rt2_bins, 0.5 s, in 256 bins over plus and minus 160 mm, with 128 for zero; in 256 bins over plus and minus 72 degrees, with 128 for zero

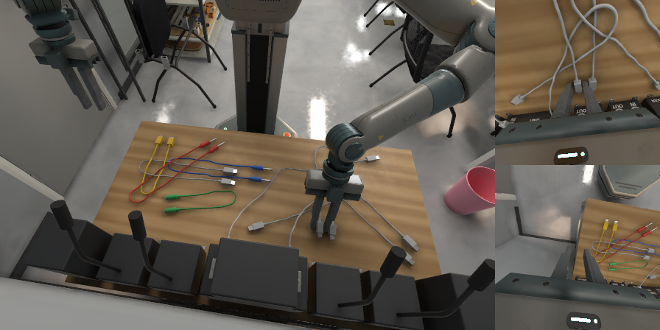R 497 -402 205, 17 0 -99, 0 100 0, 30. L 691 252 20, 43 -1 -90, 1 100 0, 26. Base. Camera 933 81 693, -52 -7 -85, -13 99 0

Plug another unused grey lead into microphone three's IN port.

0 128 128 128 128 128 128 194 116 128 142 128 128 128 255 128 128 128
